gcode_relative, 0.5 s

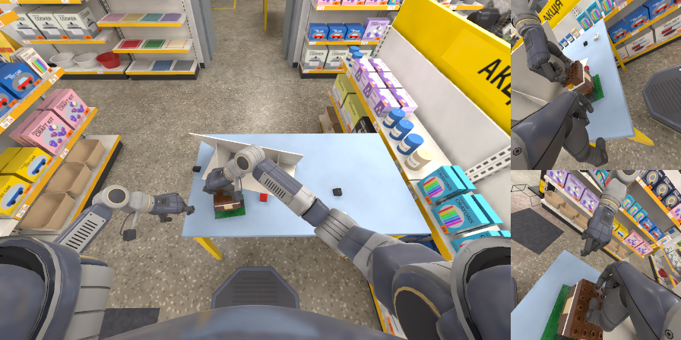R 414 131 891, 0 0 -100, 6 100 0, 12, tips 17 28 107, 18 66 108, 7 44 74, -10 40 66, -22 39 60. L 342 280 843, 0 0 -100, -34 94 0, 34, tips 15 -13 110, 15 -80 110, 6 -43 74, -10 -40 66, -21 -39 59. Base. Head 0 56. Camera 104 2 1512, 56 0 -83, 0 -100 0

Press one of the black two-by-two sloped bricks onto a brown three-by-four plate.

T1 G91 G1 X0.3 Y-0.1 Z35.4 A0.0 B0.0 C0.0 S11.7
T2 G91 G1 X0.0 Y0.0 Z0.0 A0.0 B0.0 C0.0 S33.8
